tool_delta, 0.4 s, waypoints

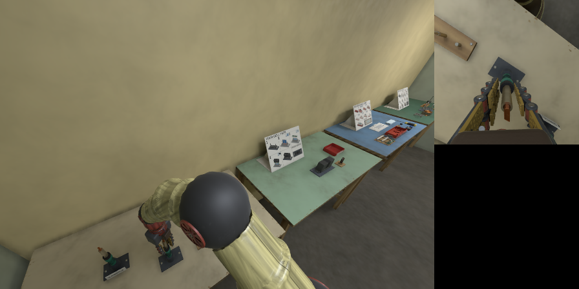R -233 795 317, 0 100 -1, -41 0 -91, 32. Base. Camera 937, 0 57 82, 100 0 0

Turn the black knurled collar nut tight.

R502500500501500453506 B500500500
